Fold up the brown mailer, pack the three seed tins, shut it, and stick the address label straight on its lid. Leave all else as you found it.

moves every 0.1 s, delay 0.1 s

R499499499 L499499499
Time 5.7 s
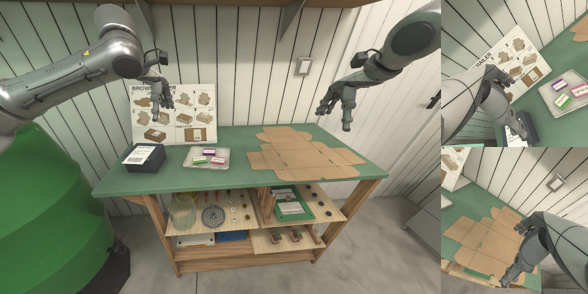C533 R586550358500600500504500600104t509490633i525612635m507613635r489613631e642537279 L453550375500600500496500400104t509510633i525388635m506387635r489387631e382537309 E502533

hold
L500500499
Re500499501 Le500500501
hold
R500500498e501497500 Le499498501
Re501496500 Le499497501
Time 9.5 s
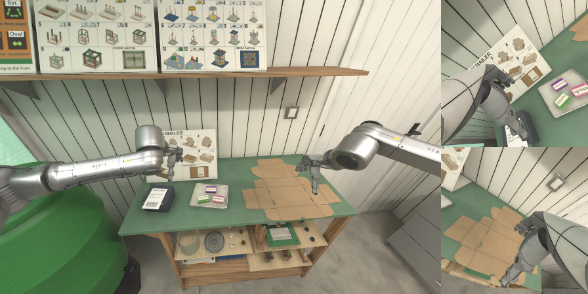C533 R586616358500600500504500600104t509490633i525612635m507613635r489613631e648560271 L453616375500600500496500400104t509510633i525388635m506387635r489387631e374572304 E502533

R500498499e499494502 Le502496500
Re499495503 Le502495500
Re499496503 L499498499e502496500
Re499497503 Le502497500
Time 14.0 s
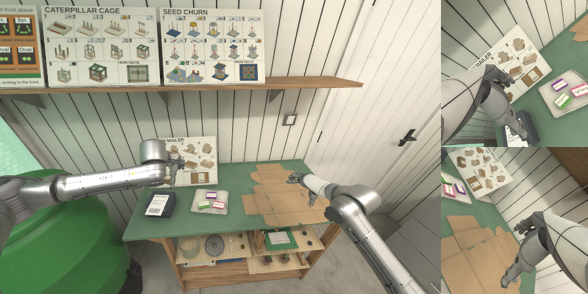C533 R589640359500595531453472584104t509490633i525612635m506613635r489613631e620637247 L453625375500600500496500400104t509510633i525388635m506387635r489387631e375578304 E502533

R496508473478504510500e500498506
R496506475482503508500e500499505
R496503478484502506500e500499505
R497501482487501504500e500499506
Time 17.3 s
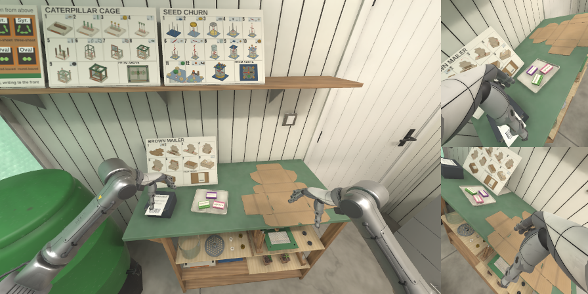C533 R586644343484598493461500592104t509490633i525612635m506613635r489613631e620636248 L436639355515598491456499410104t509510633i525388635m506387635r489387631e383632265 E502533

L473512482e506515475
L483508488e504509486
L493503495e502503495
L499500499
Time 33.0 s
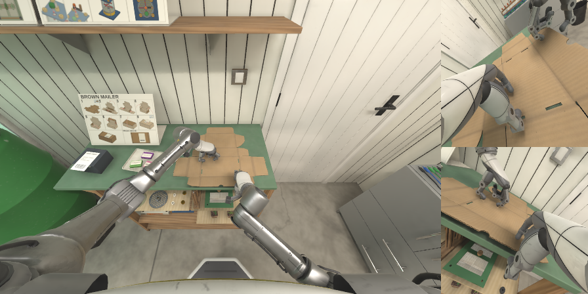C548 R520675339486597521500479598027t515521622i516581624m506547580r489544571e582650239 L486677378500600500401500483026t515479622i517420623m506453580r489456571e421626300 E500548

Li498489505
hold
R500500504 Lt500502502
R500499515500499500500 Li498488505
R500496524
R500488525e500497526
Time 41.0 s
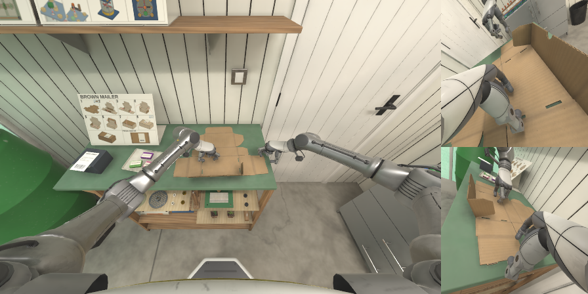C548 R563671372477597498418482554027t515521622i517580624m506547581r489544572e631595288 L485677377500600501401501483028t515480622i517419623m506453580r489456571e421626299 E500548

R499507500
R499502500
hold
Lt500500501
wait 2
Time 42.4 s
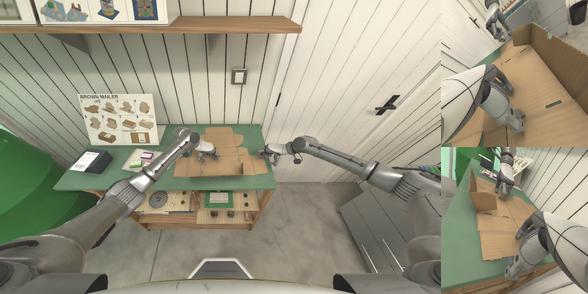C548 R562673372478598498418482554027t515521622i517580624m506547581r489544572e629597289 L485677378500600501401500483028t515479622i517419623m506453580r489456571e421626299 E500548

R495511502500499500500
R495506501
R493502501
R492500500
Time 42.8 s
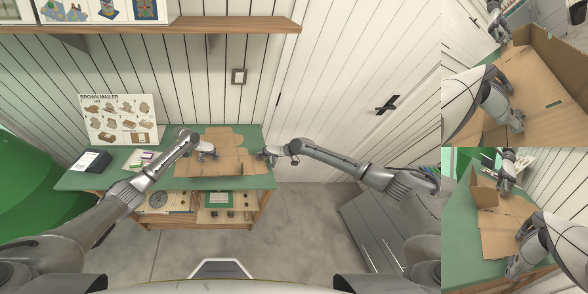C548 R560677373478597498417482553027t515521622i517580624m506547581r489544572e627598290 L485677377500600501401500483028t515479622i517419623m506453580r489456571e421626299 E500548

R492500500
R492501500
R494500499t501504500
R495499498t501506500
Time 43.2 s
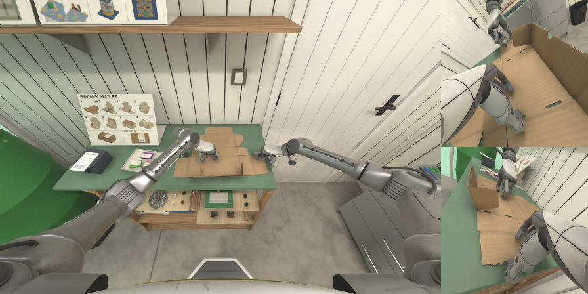C548 R558677373478598498417483553032t514515622i517580624m506547581r489544572e626598291 L485677378500600501401500483028t515480622i517419623m506453580r489456571e420626299 E500548

R496498499t501508500
R496496499t502509499 Lt500499501
R496492499t502510499 Li498489505
R495488499t502511498
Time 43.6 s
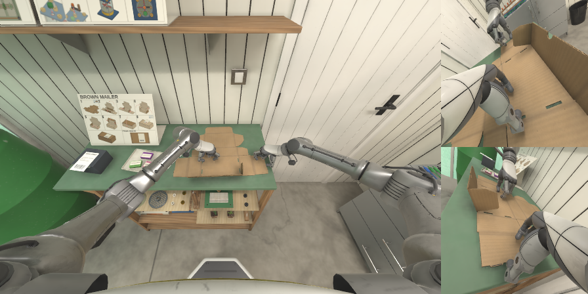C548 R558675373478598498417483553032t514515623i517580624m506547581r489544572e627597291 L485677377500600501401500483028t515480622i517419623m506453580r489456571e420626299 E500548

R493487499t502512498 Li498488505
R491487499t502513498
R490488499t502513498 Lt500498501
R489489499t502514498
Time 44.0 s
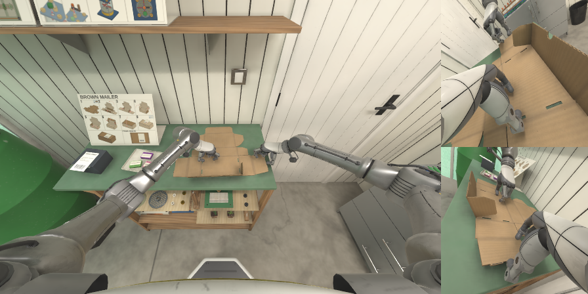C548 R557669373479598498417483553031t514516623i517580624m506547581r489544572e629594291 L485677378500600501401500483028t515480622i517420623m506453580r489456571e420626299 E500548

R487490500t503514498
R486490500t503515498
R486492500t502512499
R487492500t502510499e499495505
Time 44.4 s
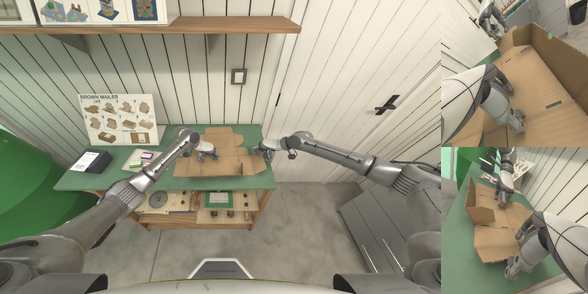C548 R553664373479598498417483553026t515522621i517580624m506547581r489544572e629592292 L485677378500600501401500483027t515480623i517419624m506453580r489456571e420626299 E500548

R495491501
R505492501t501505500 Lt500498500i498488504
R518503501t500501500
R526518501t500499501
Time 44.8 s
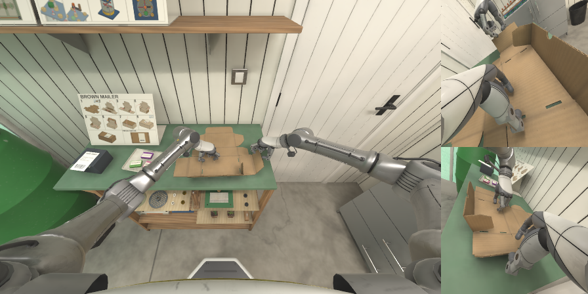C548 R554661373478598498417482553019t516529621i517581624m506547581r489544572e631590291 L486677377500600501401501483027t515479622i516419624m506453580r489456571e421626299 E500548

R522532501t499497501
R514537501t499495501
R506515503t499494501
R500489506t499495500
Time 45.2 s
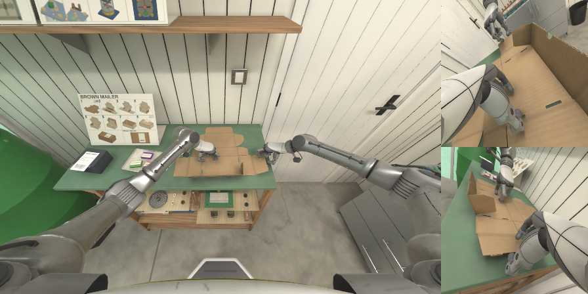C548 R562674373477597498417482553023t515525622i517581624m506547581r489544572e629596290 L485677377501600501401501483027t515479622i516419623m506453580r489456571e421626299 E500548

R494476515
R486477523
R477486531e477497528 Li499489504
R472495536e468501532
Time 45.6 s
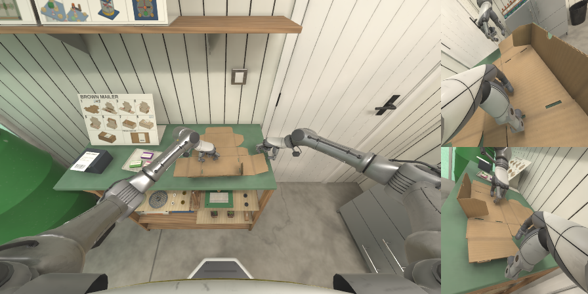C548 R558665381478597498417482553026t515521622i517581624m506547581r489544572e624593298 L485677378501600501401501483027t515479622i516419623m506453580r489456571e421626299 E500548

R469499537e462503533
R470501536
R473508531 Lt500499501
R478515524
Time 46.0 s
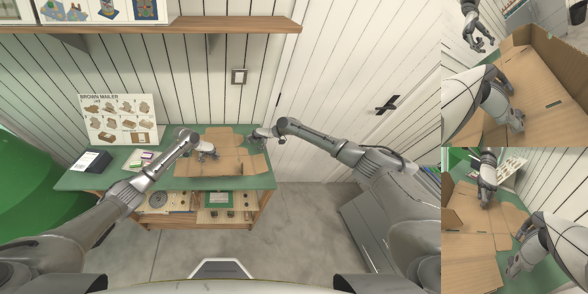C548 R546665397477597497417482553026t515521622i517581624m506547581r489544572e607595310 L486677377501600501401501483027t515479622i517419623m506453580r489456571e421626298 E500548

R486519514
R494518504
R499511500 Li498490504
Lt500500501
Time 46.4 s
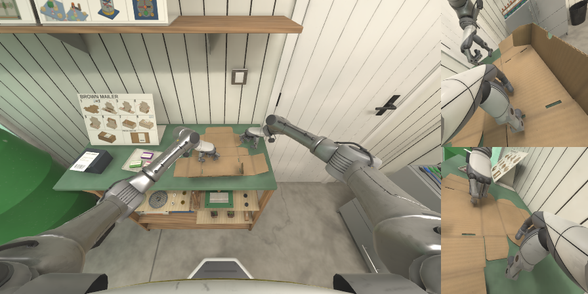C548 R541672401478597497417482553026t515521622i517581624m506547581r489544572e599599313 L486677377501600501401501483027t515479622i517419623m506453580r489456571e421626298 E500548

R501501500
hold
R500501500
hold
Lt500501500
R501501500
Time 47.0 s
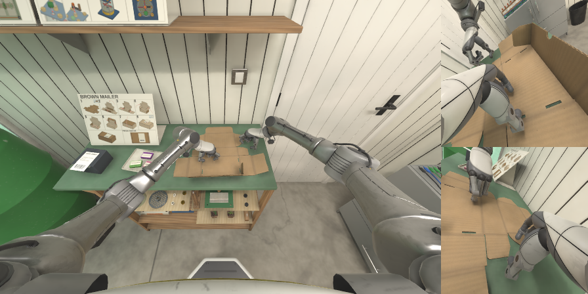C548 R541673401478598498417482553026t515521622i517581624m506547581r489544572e599599313 L486677377500600501401501483027t515479622i516419623m506453580r489456571e421626299 E500548

hold
hold
hold
R498507499500501500500 Lt500500501i498490504
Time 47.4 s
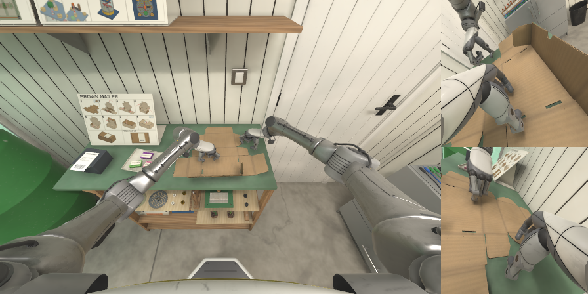C548 R541673401478598498417482553026t515521622i517581624m506547581r489544572e598599313 L486677377501600501401501483027t515479622i517419623m506453580r489456571e421626298 E500548

R497513498
R496511499
R494505500
R493501500
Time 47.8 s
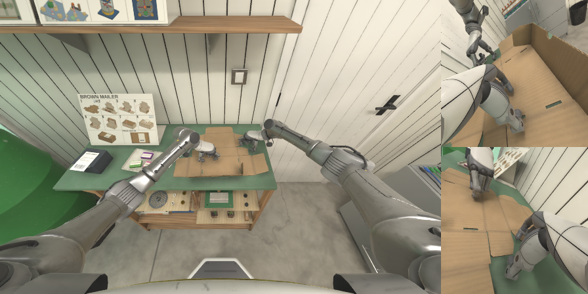C548 R539677401478597498418482554027t515521622i517581624m506547581r489544572e596601313 L486677377501600501401501483027t515479622i517419623m506453580r489456571e421626298 E500548

R492501499
R492501500
R493501499
R494500499 Li498490505
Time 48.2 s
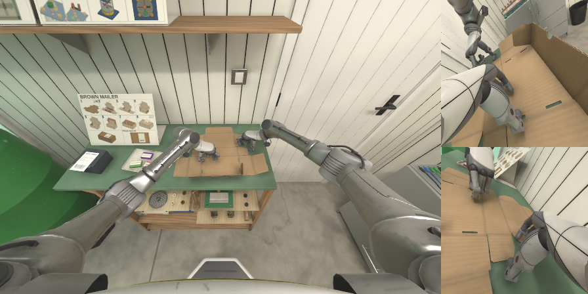C548 R537677401478598498418483554030t514517622i517581624m506547581r489544572e595601313 L485677377500600501401501483027t515479622i517419623m506453580r489456571e421626298 E500548

R495500498
R496498498t501506500 Lt500500501
R496497498t501507500
R496493499t501508500
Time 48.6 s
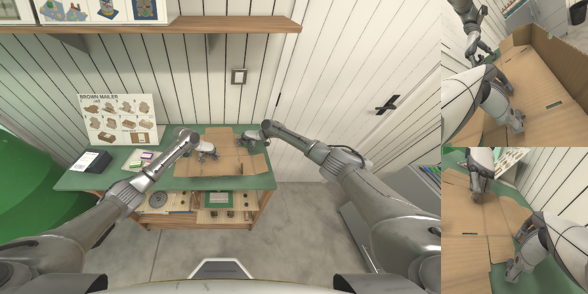C548 R536676401478598498418483554031t514516623i517581624m506547581r489544572e596601313 L485677377500600501401501483028t515480622i517420623m506453580r489456571e420626298 E500548

R495489499t502509499
R494488499e504492503 Li498489505
R492489499t502510498 Lt500499502
R491489499t502511498 Lt500499501
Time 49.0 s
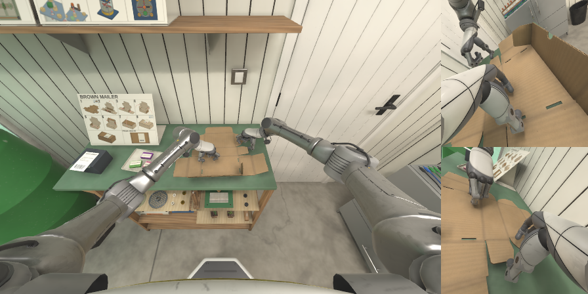C548 R536671401478598498418483554031t514517623i517581624m506547581r489544572e598598314 L485677377500600501401501483027t515480622i517420623m506453580r489456571e420626298 E500548

R489489499t502512498 Li498488504
R488490499t502512498 Lt500499501
R489492499t502512498
R496492500
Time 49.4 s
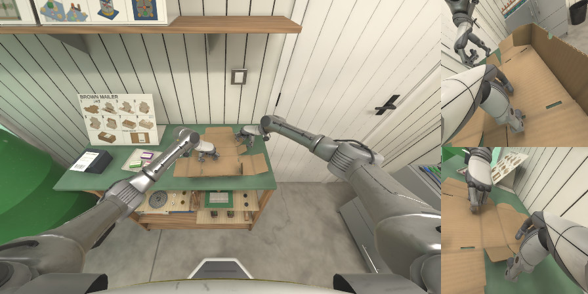C548 R533666401478598498418483554028t515520621i517581624m506547581r489544572e600596315 L485677378500600501401500483027t515479623i517419624m506453580r489456571e420626299 E500548

R505493501t502511499
R514503501t500502501
R520515500t499494502
R516525500t499492502
